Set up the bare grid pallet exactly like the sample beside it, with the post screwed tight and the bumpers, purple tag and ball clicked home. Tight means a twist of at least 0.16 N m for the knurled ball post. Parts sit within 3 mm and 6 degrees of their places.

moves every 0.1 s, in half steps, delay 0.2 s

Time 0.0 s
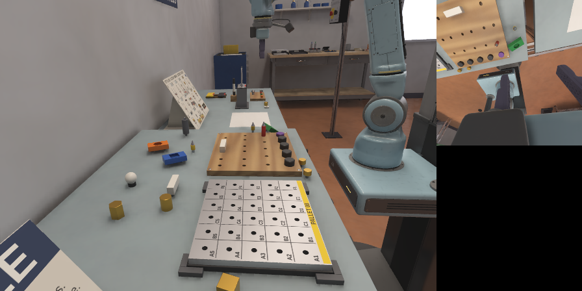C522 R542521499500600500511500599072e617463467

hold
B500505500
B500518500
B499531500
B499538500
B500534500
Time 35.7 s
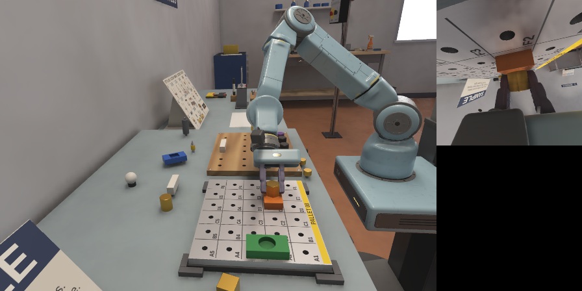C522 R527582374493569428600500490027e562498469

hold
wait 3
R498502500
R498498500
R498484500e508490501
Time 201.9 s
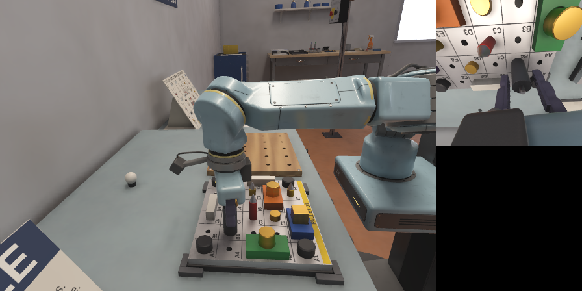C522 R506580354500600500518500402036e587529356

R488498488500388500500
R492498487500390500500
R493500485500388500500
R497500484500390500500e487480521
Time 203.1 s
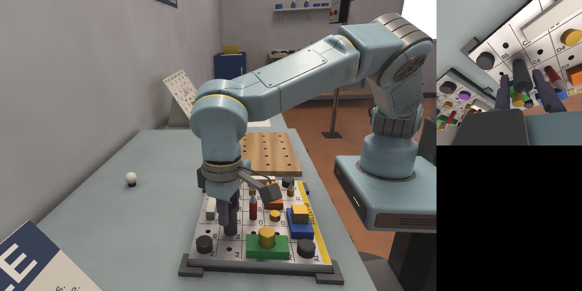C522 R505580346500600500536500593036e579510373

R517500503500386500500e500476524
R515500505500388500500
R514498510500390500500
R512500512500388502500
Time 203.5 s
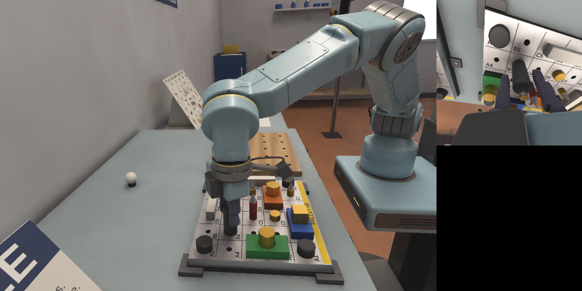C522 R508580346500600500454500589036e579504378

R509500515500388502500
R505500515500390500500
R501500516500388500500e485488531
R497500517500386500500
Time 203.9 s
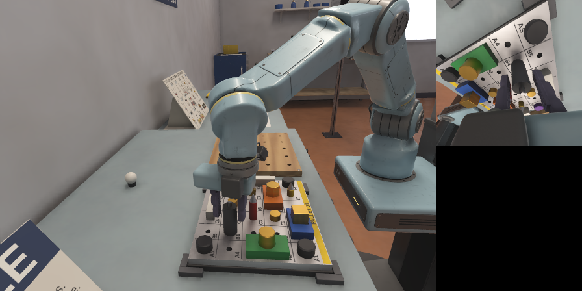C522 R511580348500600500403500523036e576498386

R495498515500388502500
R491500516500394502500
R494500509500416500500
R495500505500446500500
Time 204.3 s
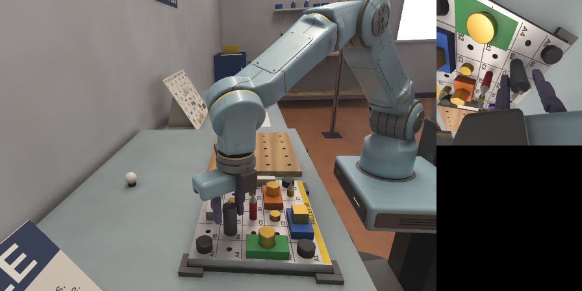C522 R510580352500600500419500442036e573496394

R494500499500472500500
R495500495500492500464
R497502494
hold
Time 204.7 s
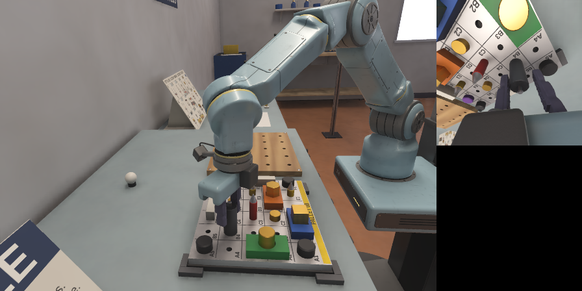C522 R508579353500600500445500416036e569497398

R497502496500500500500
hold
hold
hold
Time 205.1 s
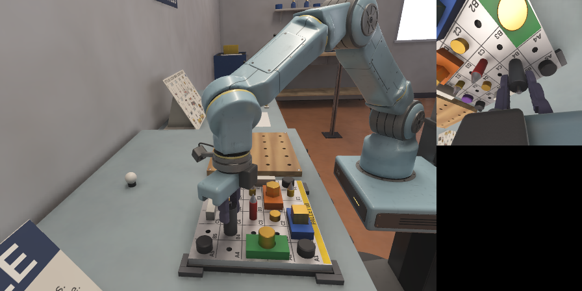C522 R508579352500600500445500416025e569497398

hold
R499502496500516500500
R501502494500536500500
R503502491500566500500
R504502489500594500500e521502468
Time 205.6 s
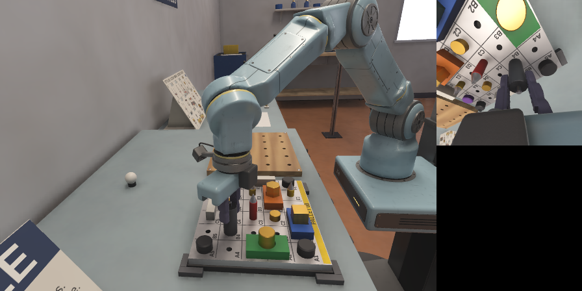C522 R508579352500600500442500419025e569497397

R503502485500606500500e522506464
R501502486498608500500e518508466
R499502484498610500500e518510464
R495502485498610500500
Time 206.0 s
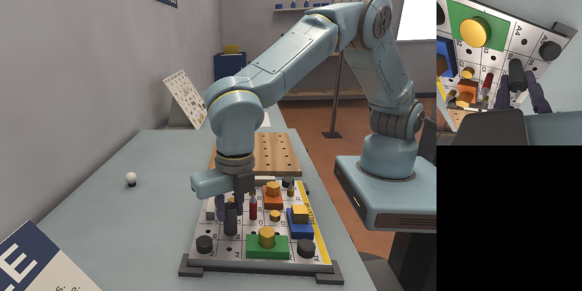C522 R509579351500600501405500469025e573497392

R493502485498612500500
R491502485498612500500
R490502488498612500500
R488502488498610500500
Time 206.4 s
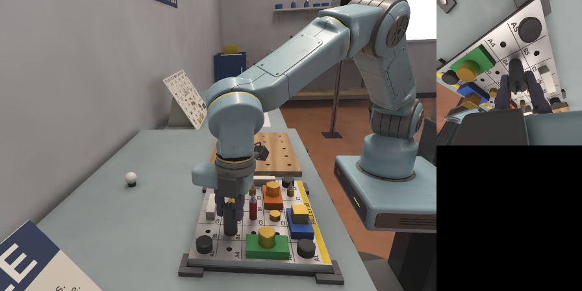C522 R509580348500600501413500549025e577500385

R486502492498610500500e510526466
R485502495498612500500e510528466
R485502497498612500500e507528470
R486502499498610500500
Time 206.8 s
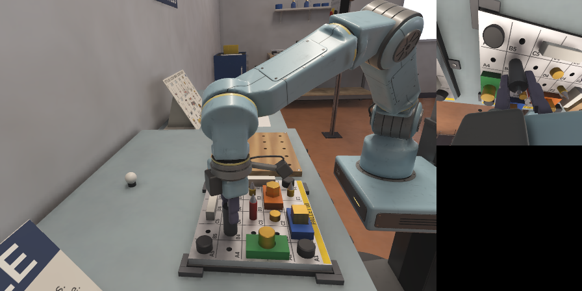C522 R507580347500600501477500597025e579504378

R486502503498612500500
R487502504498610500500
R489502506500610500500
R491502508500610500500e509528474
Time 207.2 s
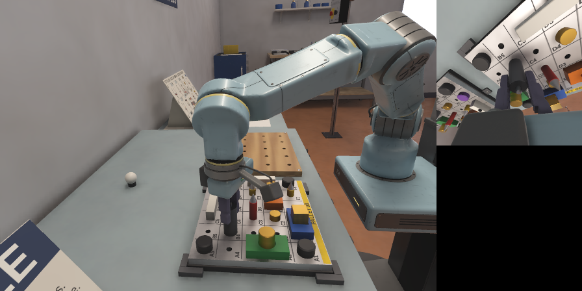C522 R505580347500600500557499582025e580510372

R494502509500612500500e511530472
R496502509500612500500e511530474
R499502508500612500500e512530475
R501502508500610500500e512530475
